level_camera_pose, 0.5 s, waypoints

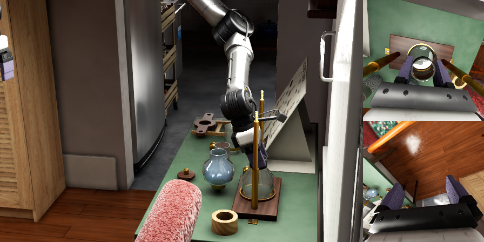R -532 466 1598, 0 100 0, -90 0 45, 94. L 198 718 1534, 37 93 -8, -20 0 -98, 46. Base. Camera 845, -1 36 93, 100 3 0
R367616650500600500410500545094 L549679634537593492480500402046 B500500500

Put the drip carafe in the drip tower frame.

L549681634537593493480500402086
